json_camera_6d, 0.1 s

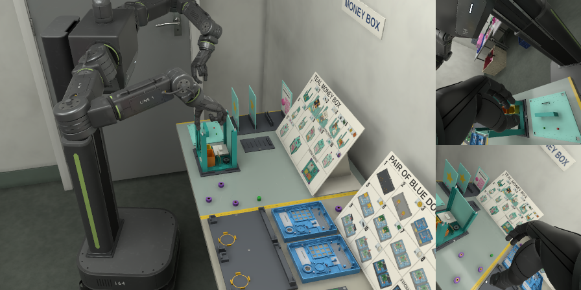R -25 -65 1444, 2 81 58, 90 -27 35, 61, tips 13 2 104, 20 77 105, 5 76 105, -9 34 55, -18 33 50. L -63 -265 1891, 23 90 36, 70 -41 58, 19, tips 12 -24 105, 20 -55 105, 6 -55 105, -8 -34 55, -18 -33 50. Base. Camera 1092, -2 -82 -58
{"right": {"position": [-0.025, -0.065, 1.444], "rotation": [-0.435, -0.515, 0.738, 0.900, -0.265, 0.345], "gripper": 0.061, "thumb": [0.013, 0.002, 0.104], "index": [0.020, 0.077, 0.105], "middle": [0.005, 0.076, 0.105], "ring": [-0.009, 0.034, 0.055], "little": [-0.018, 0.033, 0.050]}, "left": {"position": [-0.063, -0.265, 1.891], "rotation": [-0.671, -0.119, 0.732, 0.705, -0.409, 0.579], "gripper": 0.019, "thumb": [0.012, -0.024, 0.105], "index": [0.020, -0.055, 0.105], "middle": [0.006, -0.055, 0.105], "ring": [-0.008, -0.034, 0.055], "little": [-0.018, -0.033, 0.050]}, "base": [0.000, 0.000, 0.000]}

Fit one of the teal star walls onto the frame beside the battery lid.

{"right": {"position": [-0.025, -0.065, 1.444], "rotation": [-0.435, -0.515, 0.739, 0.900, -0.266, 0.345], "gripper": 0.061, "thumb": [0.013, 0.002, 0.105], "index": [0.020, 0.076, 0.105], "middle": [0.005, 0.076, 0.105], "ring": [-0.009, 0.034, 0.055], "little": [-0.018, 0.033, 0.051]}, "left": {"position": [-0.053, -0.262, 1.892], "rotation": [-0.795, -0.051, 0.605, 0.541, -0.510, 0.669], "gripper": 0.019, "thumb": [0.012, -0.024, 0.105], "index": [0.020, -0.055, 0.105], "middle": [0.005, -0.055, 0.105], "ring": [-0.008, -0.034, 0.055], "little": [-0.018, -0.033, 0.050]}, "base": [0.000, 0.000, 0.000]}
